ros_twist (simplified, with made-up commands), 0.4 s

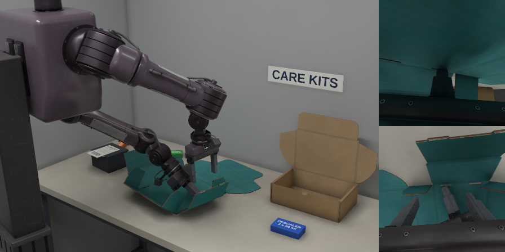R 497 -97 113, 6 0 -100, -100 3 -6, 84. L 494 -77 18, 30 -68 -67, 92 40 1, 0. Base. Camera -514 -1255 832, 60 73 -33, 77 -64 -3

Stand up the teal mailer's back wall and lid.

right_twist: {linear: {x: 0.142, y: -0.004, z: -0.109}, angular: {x: 0.00, y: -0.13, z: 0.00}}
right_gripper: {position: 0.084}
left_twist: {linear: {x: 0.002, y: 0.002, z: -0.001}, angular: {x: 0.00, y: 0.00, z: 0.00}}
left_gripper: {position: 0.000}
cmd_vel: {linear: {x: 0.000, y: 0.000}, angular: {z: 0.000}}
